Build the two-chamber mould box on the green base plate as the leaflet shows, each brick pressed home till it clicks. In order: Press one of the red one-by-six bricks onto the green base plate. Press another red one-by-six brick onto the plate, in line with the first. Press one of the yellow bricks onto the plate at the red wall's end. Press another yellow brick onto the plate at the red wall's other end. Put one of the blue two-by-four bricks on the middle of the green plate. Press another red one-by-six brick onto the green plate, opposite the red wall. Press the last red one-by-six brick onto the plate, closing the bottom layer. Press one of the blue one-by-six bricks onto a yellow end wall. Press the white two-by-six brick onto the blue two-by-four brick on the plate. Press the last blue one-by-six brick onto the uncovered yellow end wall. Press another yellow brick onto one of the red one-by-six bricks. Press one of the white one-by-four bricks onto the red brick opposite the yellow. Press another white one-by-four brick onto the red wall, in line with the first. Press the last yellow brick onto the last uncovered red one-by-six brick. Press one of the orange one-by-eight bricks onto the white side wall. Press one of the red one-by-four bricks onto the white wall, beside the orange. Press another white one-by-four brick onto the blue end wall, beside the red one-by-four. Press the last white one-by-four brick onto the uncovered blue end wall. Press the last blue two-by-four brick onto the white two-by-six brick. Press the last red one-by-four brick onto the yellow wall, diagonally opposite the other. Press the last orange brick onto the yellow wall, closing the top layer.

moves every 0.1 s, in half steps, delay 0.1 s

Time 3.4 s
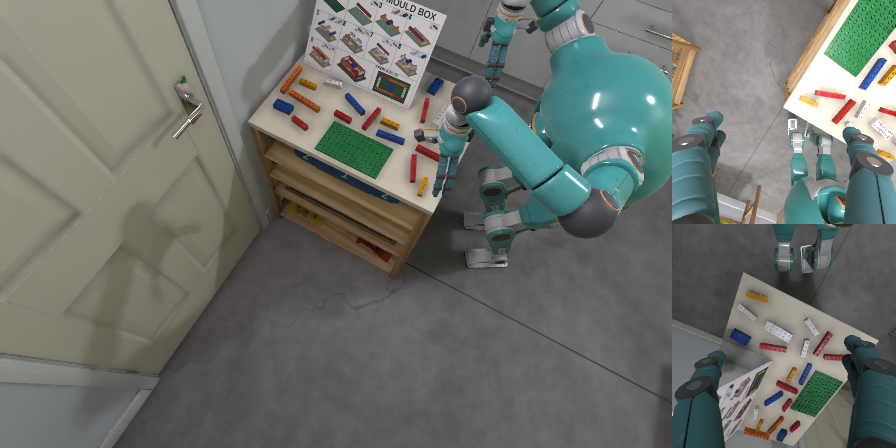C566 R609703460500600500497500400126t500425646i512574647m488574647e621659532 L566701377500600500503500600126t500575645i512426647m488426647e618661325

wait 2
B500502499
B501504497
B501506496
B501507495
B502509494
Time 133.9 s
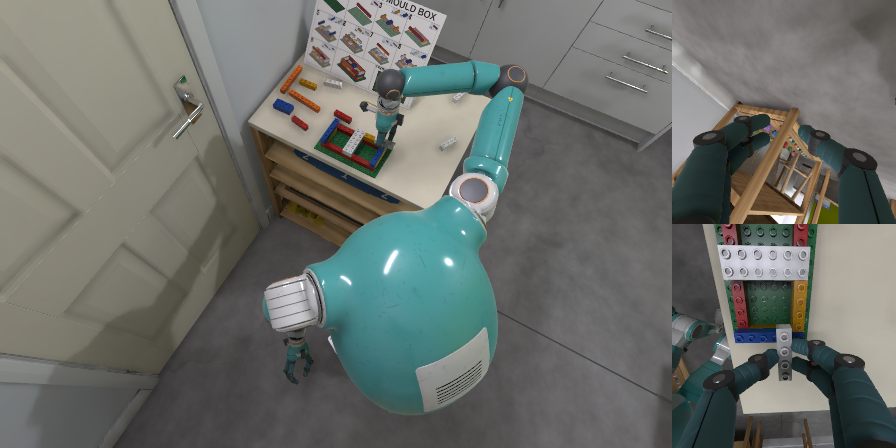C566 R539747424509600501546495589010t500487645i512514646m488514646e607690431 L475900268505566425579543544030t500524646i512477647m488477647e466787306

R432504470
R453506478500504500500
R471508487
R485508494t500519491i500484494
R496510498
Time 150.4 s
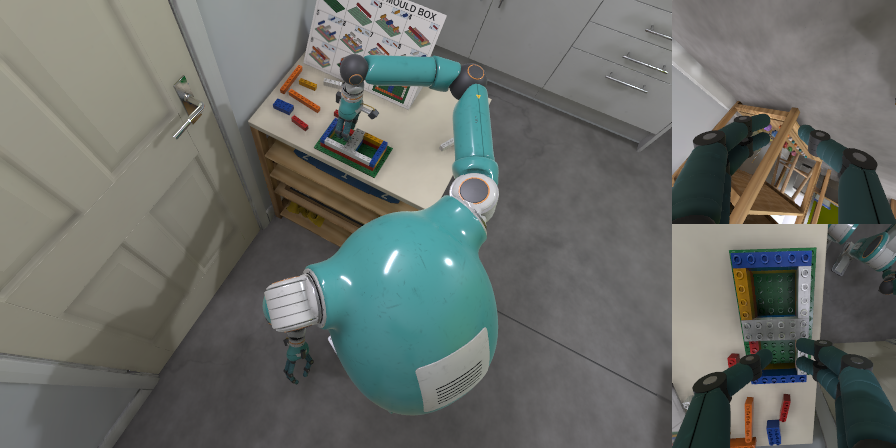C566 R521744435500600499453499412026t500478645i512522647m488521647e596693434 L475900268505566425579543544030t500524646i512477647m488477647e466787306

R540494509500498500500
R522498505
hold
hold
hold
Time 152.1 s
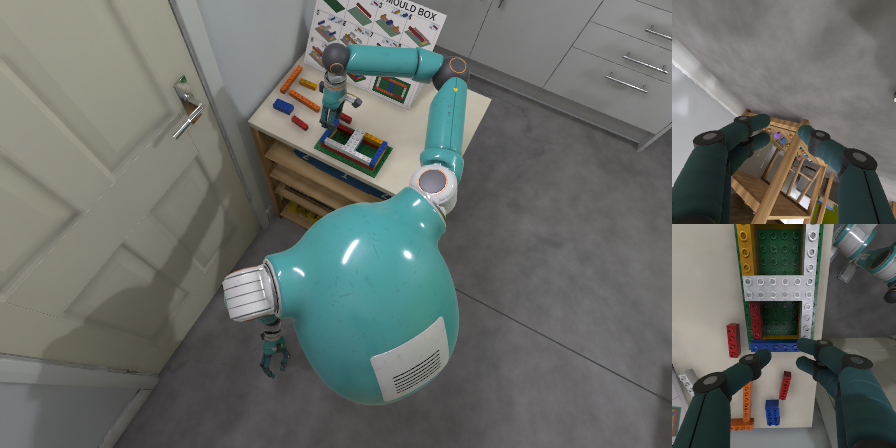C566 R503743442500600500454500411027t500477646i512522647m488521647e576693439 L450900274505566425579543544030t500524646i512477647m488477647e441787312

B533535500
B531534500
B529531501
B526528501
B522524500
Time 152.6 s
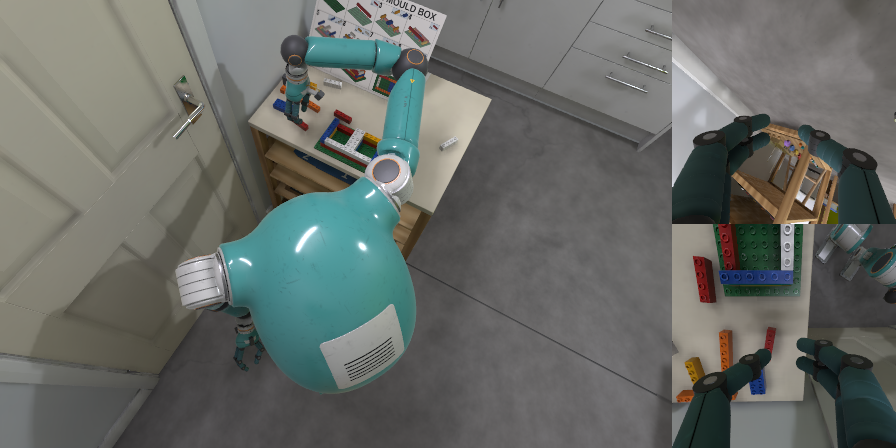C566 R477743449500600500454500411027t500477646i512522647m488521647e551693445 L425900280505566425579543544030t500524646i512477647m488477647e416787318

B517519500
R503498499 B512513500
B508508500
hold
hold
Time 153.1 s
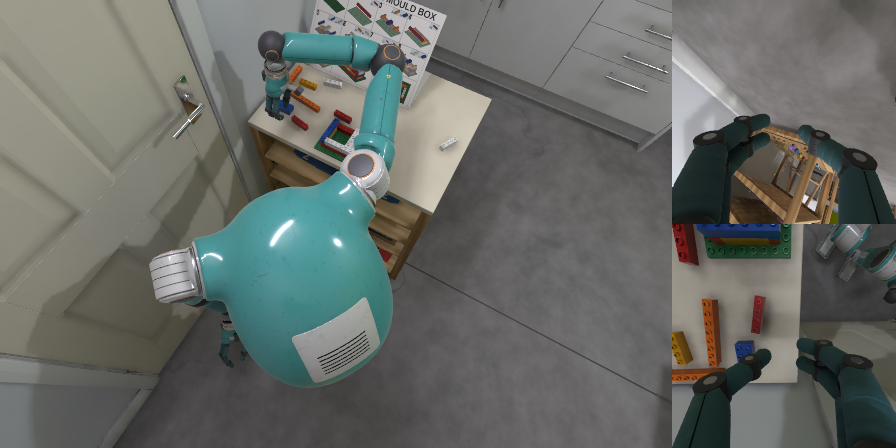C566 R465743452500600500455500411027t500477646i512522647m488521647e538693449 L413900284505566425579543544030t500524646i512477647m488477647e404787321

hold
hold
hold
hold
hold
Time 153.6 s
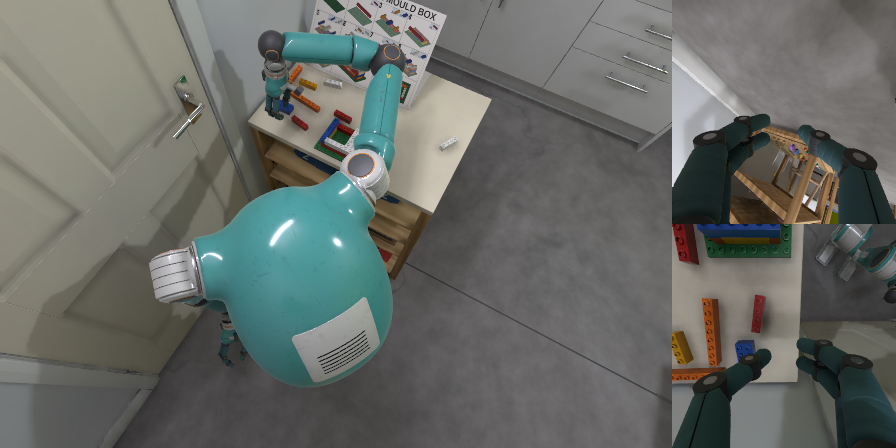C566 R465743452500600500455500411027t500477646i512522647m488521647e539693448 L413900283505566425579543544030t500524646i512477647m488477647e404787321

R504502509
R509506522
R516510540
R522512554
R530516569
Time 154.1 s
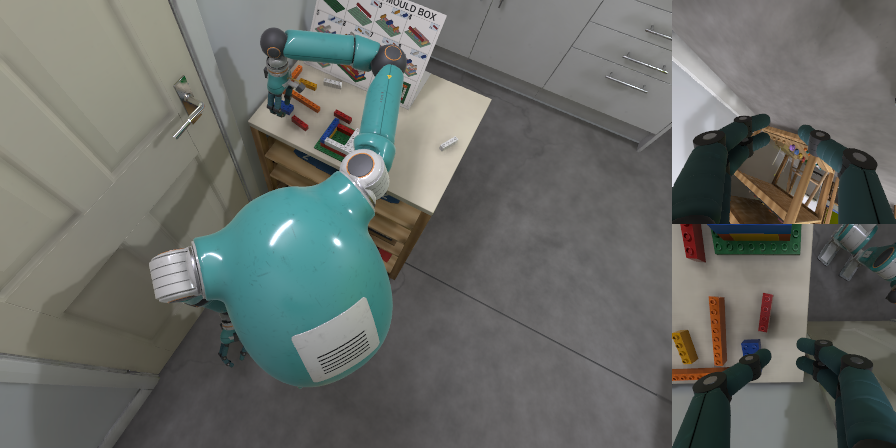C566 R467744456500600500455500411027t500477646i512522647m488521647e540694448 L413900283505566425579543544030t500524646i512477647m488477647e404787321

R534520583
R537522591
R538522593
R538522593502500501500
R536524588e492506503
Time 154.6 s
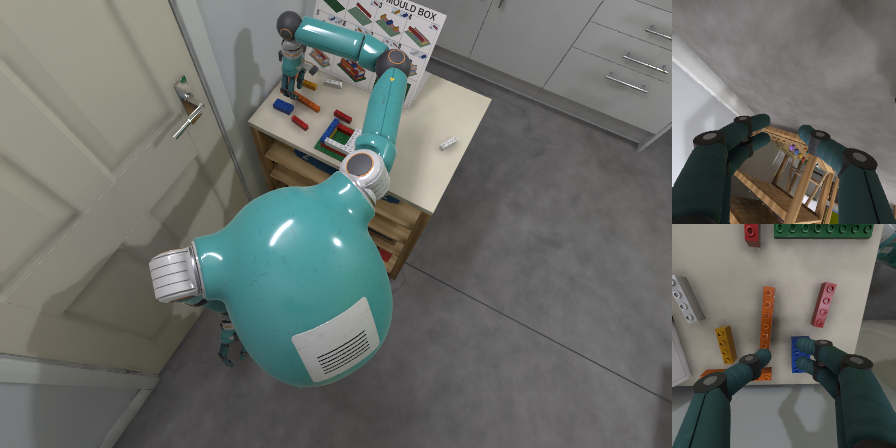C566 R477750481500600499455499411027t500477646i512522647m488521647e543698448 L413900283505566425579543544030t500524646i512477647m488477647e404787321

R530520574
R524518559
R516516540
R509514522
R504512509
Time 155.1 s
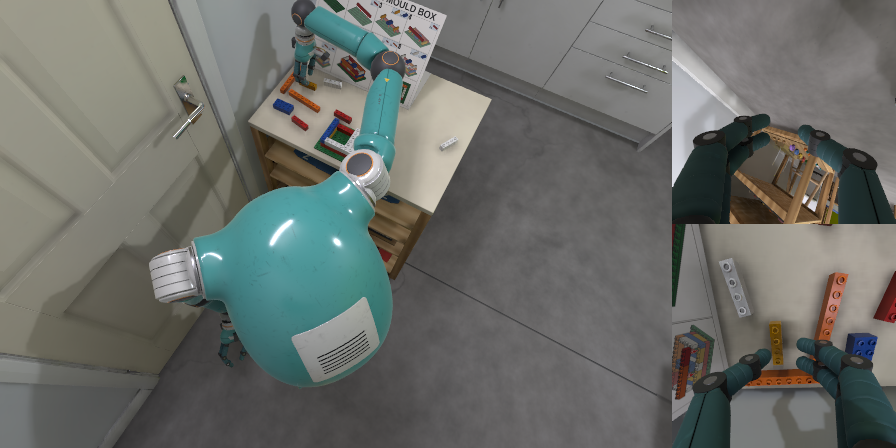C566 R484755498500600500455499411027t500477646i512522647m488521647e539700449 L413900283505566425579543544030t500524646i512477647m488477647e404787321

R501510503
R500506500
R500504500
hold
R500500500
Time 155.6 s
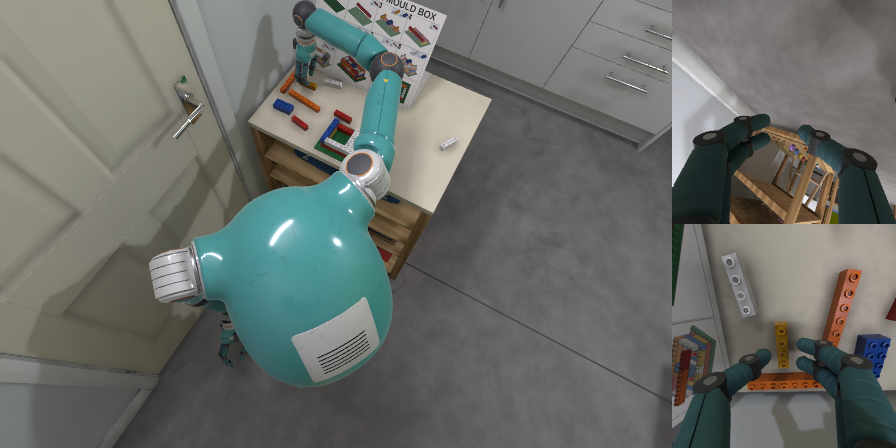C566 R484757498500600500455500411027t500477646i512522647m488521647e539700449 L413900283505566425579543544030t500524646i512477647m488477647e404787321

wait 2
R498504504
R497510505
R498522504
R499530502t500505500i500495500m500496500
R500526500i500494500m500495500
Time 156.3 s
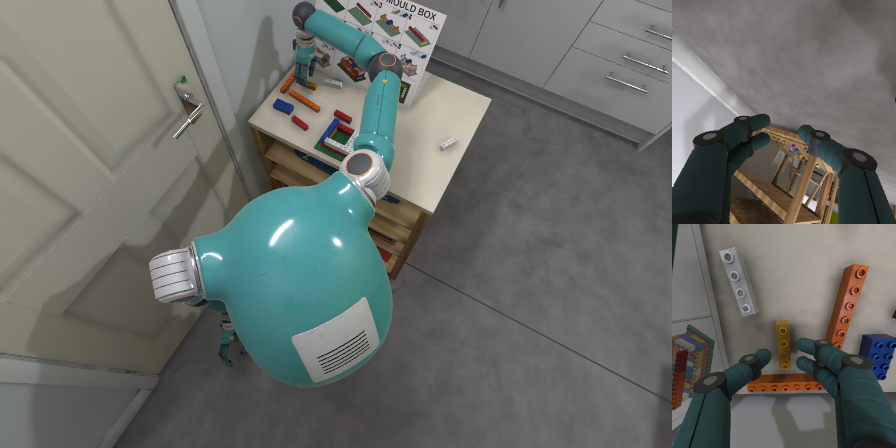C566 R484759499500600500455500411027t500477646i512522647m488521647e539701449 L413900283505566425579543544030t500524646i512477647m488477647e404787321

R500516500t500505500m500495500
R500508500t500506500i500494500m500495500
Rt500501500i500498500m500499500
Rt500509496i500492497m500493497
R500498500t500518491i500486494m500486494
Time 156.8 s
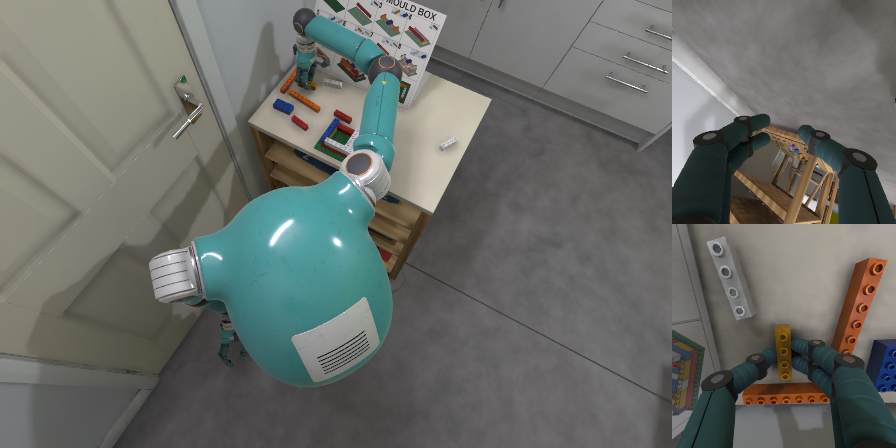C566 R484763499500600500455500411014t500484646i512515647m488515647e539703449 L413900283505566425579543544030t500524646i512477647m488477647e404787321

R500488500t500524488i500481492m500482492
R501474498t500524487i500480491m500481492
R505456491498500499500t500525486i500479490m500479491
R512442481
R528442458497502496500t500524487m500480491e543464486
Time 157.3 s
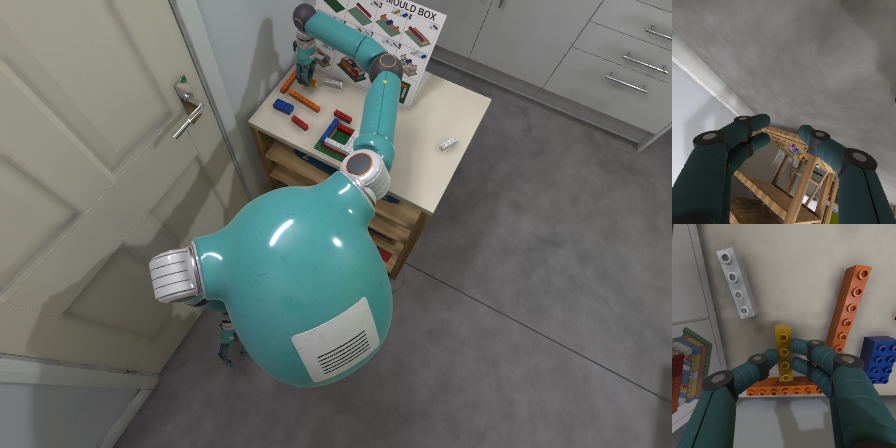C566 R484756498500600499455499411010t500487644i512513646m488514646e541700449 L413900283505566425579543544030t500524646i512477647m488477647e404787321

R545450433
R556466416495502497500
R561482408493504496500
R562496406493504496500
R563500404495504497500t500523488i500480491
